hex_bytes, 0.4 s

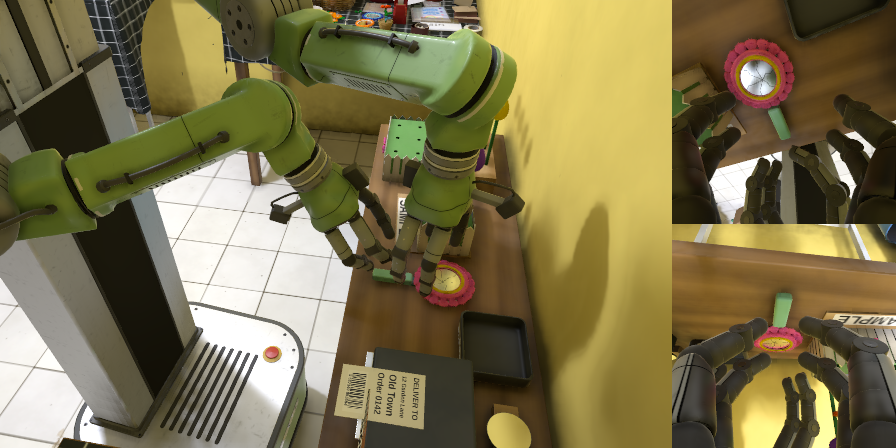R 60 488 491, 57 82 -2, 3 0 100, 26, tips 18 -21 146, 18 21 147, -18 21 147, -18 -21 147. L 126 469 456, -1 100 2, -52 1 -85, 84, tips 18 50 147, 18 -50 147, -18 -50 147, -18 50 147. Base. Camera 1313, 0 67 74, 100 0 0

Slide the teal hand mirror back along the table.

76C7FD89E800800800CB68008008008008008008008008008008008008517C98F8800800800540800800800800800800800800800800800800800800800
